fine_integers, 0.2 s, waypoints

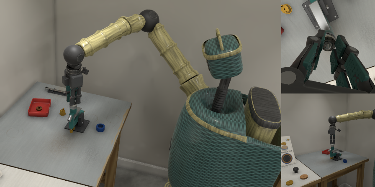R 684 -6 201, 0 -1 -100, -73 69 -1, 21. Camera 244 1119 1033, 10 -84 -54, -97 -20 13
68362,-572,20105,12392,-28797,157,2133

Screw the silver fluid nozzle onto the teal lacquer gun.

68361,-537,20071,18651,-25216,45,2135
